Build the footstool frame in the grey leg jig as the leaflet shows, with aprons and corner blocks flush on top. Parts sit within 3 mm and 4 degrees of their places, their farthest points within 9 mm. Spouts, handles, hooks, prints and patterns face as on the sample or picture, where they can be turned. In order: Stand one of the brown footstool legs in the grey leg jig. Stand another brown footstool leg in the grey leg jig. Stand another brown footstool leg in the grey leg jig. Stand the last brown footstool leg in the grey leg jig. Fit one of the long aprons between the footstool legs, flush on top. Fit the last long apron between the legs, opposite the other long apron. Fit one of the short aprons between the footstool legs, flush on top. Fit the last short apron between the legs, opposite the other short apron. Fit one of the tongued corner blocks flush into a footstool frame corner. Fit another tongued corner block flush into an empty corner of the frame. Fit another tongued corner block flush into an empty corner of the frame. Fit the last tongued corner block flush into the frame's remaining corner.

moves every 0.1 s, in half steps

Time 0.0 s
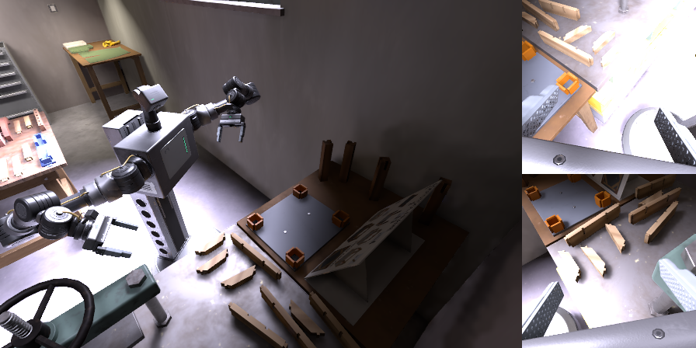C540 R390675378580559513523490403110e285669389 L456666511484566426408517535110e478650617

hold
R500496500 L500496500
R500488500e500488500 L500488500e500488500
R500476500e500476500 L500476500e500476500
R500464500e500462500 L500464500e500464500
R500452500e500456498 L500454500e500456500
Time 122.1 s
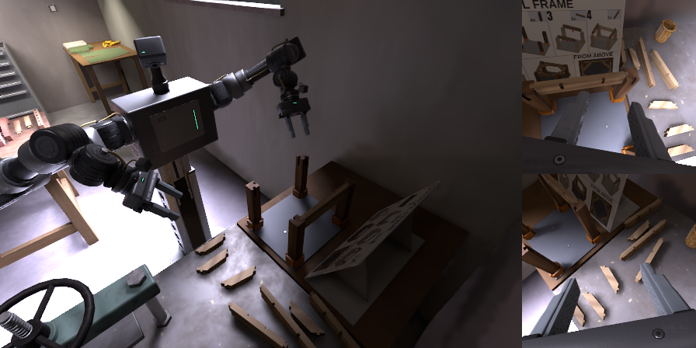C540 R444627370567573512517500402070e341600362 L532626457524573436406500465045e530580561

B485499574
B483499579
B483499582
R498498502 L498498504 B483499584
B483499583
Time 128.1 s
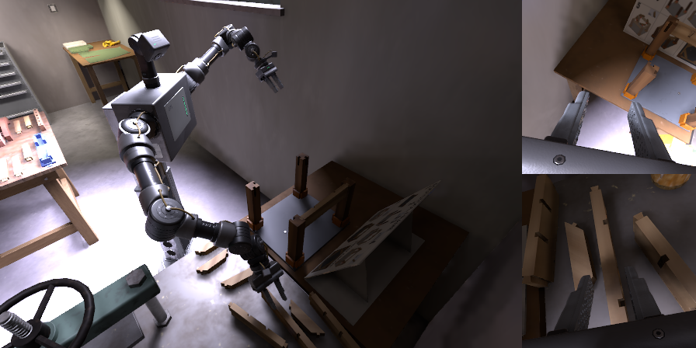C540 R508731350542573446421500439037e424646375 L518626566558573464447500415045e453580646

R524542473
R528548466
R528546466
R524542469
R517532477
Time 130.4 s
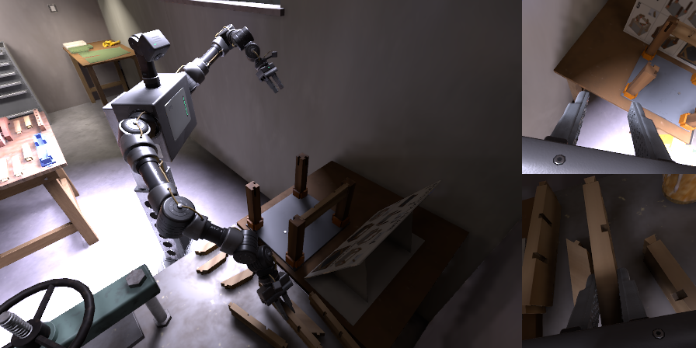C540 R515730342544573447423500436020e430649379 L518626566558573464447500415045e453580646

R490388534500478500500
R490388541500472500500
R492388544500470500500
R493392548502470500500
R495392552502468500500
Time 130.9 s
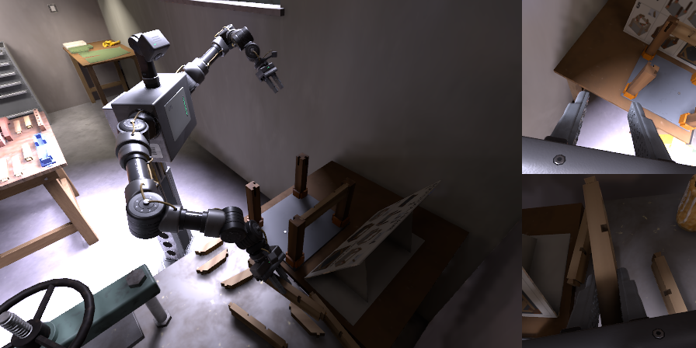C540 R513703352555573459440500420020e417634368 L518626566558573464447500415045e453580646

R499394558500468500500e467450480
R500396564500468500500e475452485
R500406574500468500500e482460491
R501412584500468500500e490466493
R503424594500468500500
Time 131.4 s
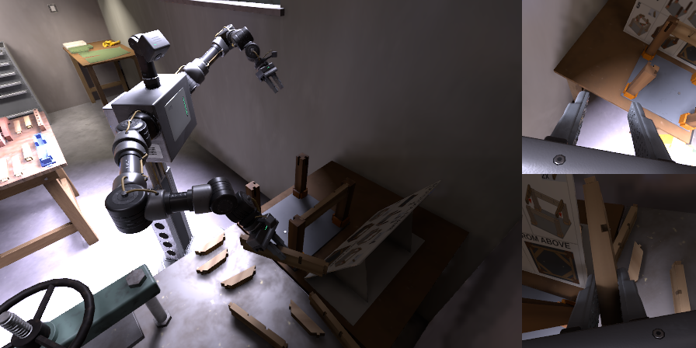C540 R513680369564573474463500407020e411624365 L518626566558573464447500415045e453580646

R506436605500466500500
R506458614500466502500
R507472621500466502500
R509480623502466500500
R509482621502464500500
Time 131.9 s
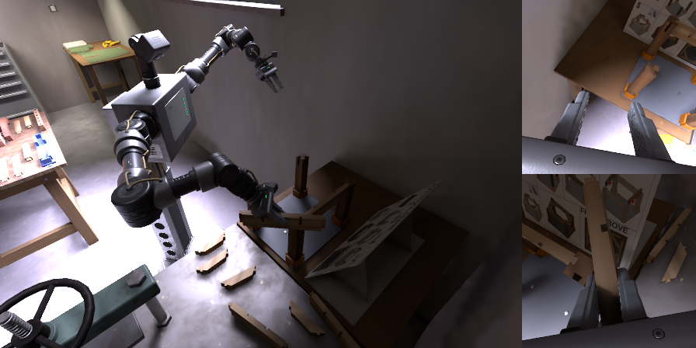C540 R515671397568573493490500400020e416620367 L518626566558573464447500415045e453580646

R505484618500464500500e537488516
R503484618500464500500
R503486618500464500500
R503488620502462500500
R503490618500464500500
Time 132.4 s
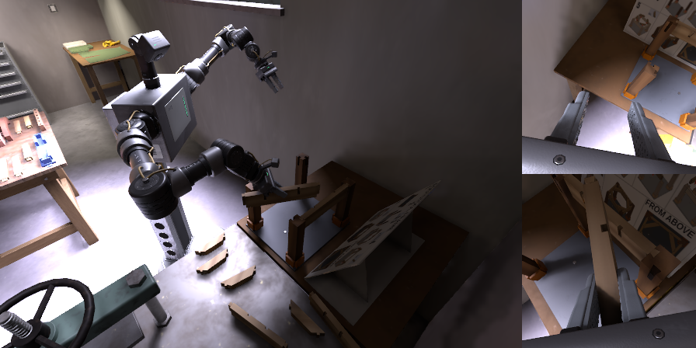C540 R516668426567573514521500402020e425618371 L518626566558573464447500415045e453580646

R501492618500464500500
R499494620500464500500
R495498622502464500500e552494537
R495500620502466500500
R495502620500468500500
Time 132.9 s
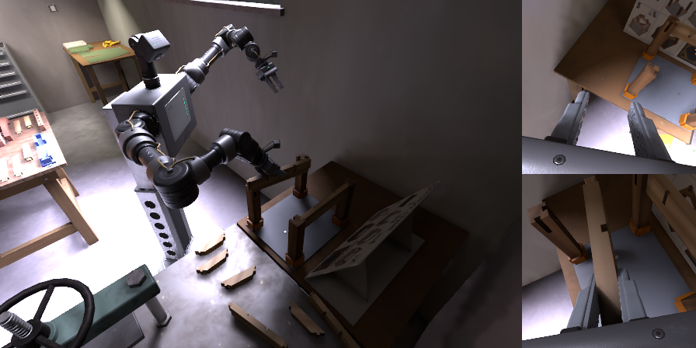C540 R516668455560573533548500412020e438618380 L518626566558573464447500415045e453580646

R499504620500470500500
R499508620500472500500
R500516606500478500500
R499524588500484500500
R499532558
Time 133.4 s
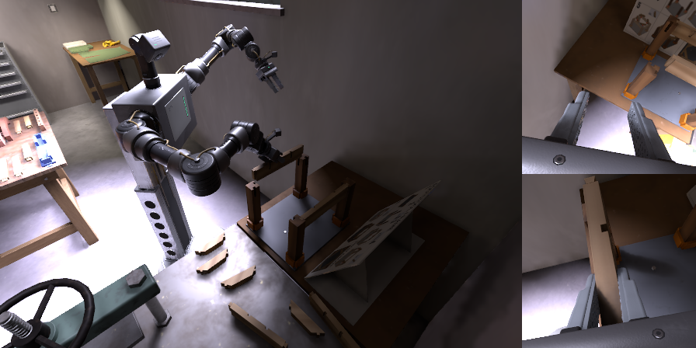C540 R516672481552574544564500423020e452620394 L519627566558573464447500415045e453580646

R498532530
R500522508
hold
hold
hold
